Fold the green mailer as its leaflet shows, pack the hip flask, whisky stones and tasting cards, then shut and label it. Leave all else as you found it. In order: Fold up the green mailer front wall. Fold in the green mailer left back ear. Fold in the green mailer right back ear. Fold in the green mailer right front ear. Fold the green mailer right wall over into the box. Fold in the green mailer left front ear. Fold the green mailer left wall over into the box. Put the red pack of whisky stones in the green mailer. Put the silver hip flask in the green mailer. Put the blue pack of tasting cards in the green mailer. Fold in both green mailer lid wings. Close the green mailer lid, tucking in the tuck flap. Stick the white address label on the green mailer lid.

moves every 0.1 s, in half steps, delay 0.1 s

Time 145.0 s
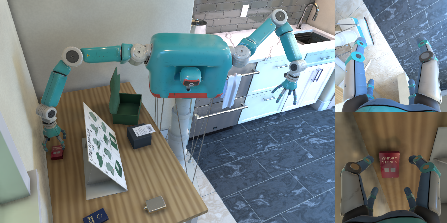C539 R372755484500600500585500448098t500444623i556500623m500556623r445500623e400648524 L699711561501600500576500565126t500573623i573500623m500427623r427500623e666610604

hold
hold
hold
L500500500
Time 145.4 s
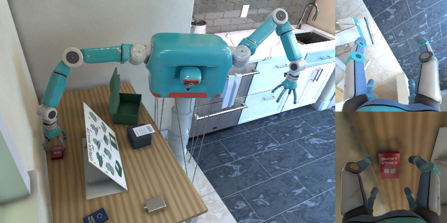C539 R372755484500600500585500448098t500444623i556500623m500556623r445500623e400648524 L699711561500600500576500565126t500573623i573500623m500427623r427500623e666610604

L498502501
hold
hold
R499502498
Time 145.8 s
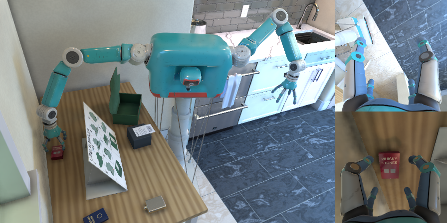C539 R372755484500600500585500448098t500444623i556500623m500556623r445500623e400648524 L699712561500600500576500565126t500573623i573500623m500427623r427500623e666610604

R497524497502496499500
R494546495502494499500
R497552497e510548478
R498544499500498500500e511540480
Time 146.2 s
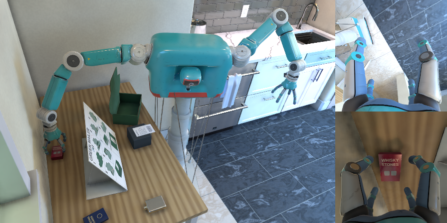C539 R371760483500600501586500450098t500444623i556500623m500556623r445500623e401653522 L699712561500600500576500565126t500573623i573500623m500427623r427500623e666610604

R499538498
R500532500
R500520500
hold
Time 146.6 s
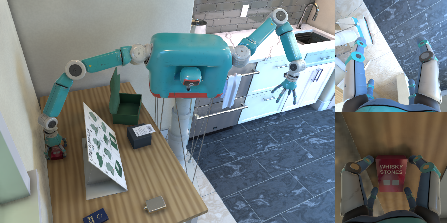C539 R371769483500600501587500451098t500444623i556500623m500556623r445500623e403662519 L699712561500600500576500565126t500573623i573500623m500427623r427500623e666610604

hold
hold
hold
Rt500506500i496500500m500495500r505500500
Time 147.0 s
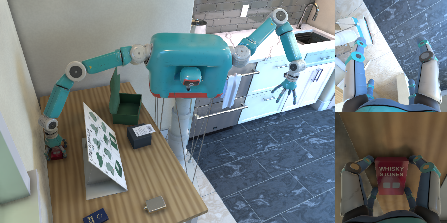C539 R371770483500600501587500451098t500444623i556500623m500556623r445500623e403663519 L699712561500600500576500565126t500573623i573500623m500427623r427500623e666610604

Ri495500500
Ri495500500m500495500r506500500
Ri495500500m500495500r506500500
Ri495500500m500495500r505500500
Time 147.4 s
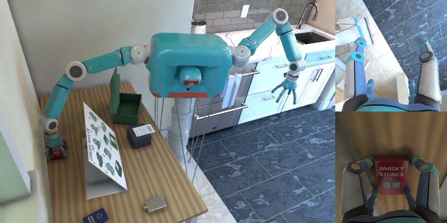C539 R371770483500600501587500451088t500450623i551500623m500551623r450500623e403663519 L699712561500600500576500565126t500573623i573500623m500427623r427500623e666610604

Rt500501500i495500500m500495500r505500500
Rt500502500i501500500m500499500r500500501
Rt500503500i501500500r500500501
Rt500504500
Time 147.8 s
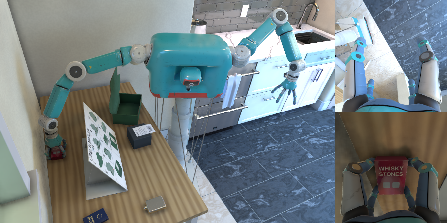C539 R371770483500600501587500451084t500451623i548500623m500548623r452500623e403663519 L699712561500600500576500565126t500573623i573500623m500427623r427500623e666610604

Rt500502500i495500500m500495500r505500500
Rt500506499i487500499m500487499r513500498
Rt500510499i480500498m500480498r519500497
Rt500511499m500481498r519500497
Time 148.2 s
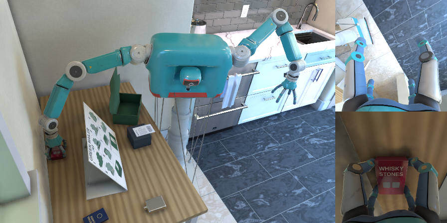C539 R371770483500600501587500451080t500453623i547500623m500546623r453500623e403663519 L699712561500600500576500565126t500573623i573500623m500427623r427500623e666610604

hold
Ri484500498
hold
hold
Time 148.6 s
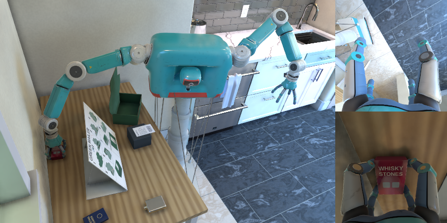C539 R371770483500600501587500451079t500453623i545500623m500545623r454500623e403663519 L699712561500600500576500565126t500573623i573500623m500427623r427500623e666610604

R500470500
R500442500
R498422501
R502416501
